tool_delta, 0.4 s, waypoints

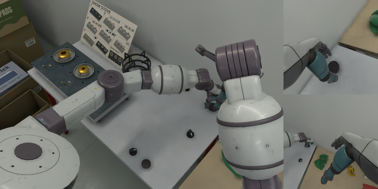R 286 601 486, 0 100 0, 77 0 63, 119, tips 21 -14 152, 30 130 154, 6 130 155. L 421 1134 840, 1 100 0, -96 1 -29, 79, tips 21 -8 153, 30 -108 155, 6 -107 155. Base. Camera 1183, 1 78 62, 100 -1 0

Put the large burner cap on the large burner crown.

R500500500t500500500i500500500 L496500508500500499490t500495500i500504500m500505500 B500500500
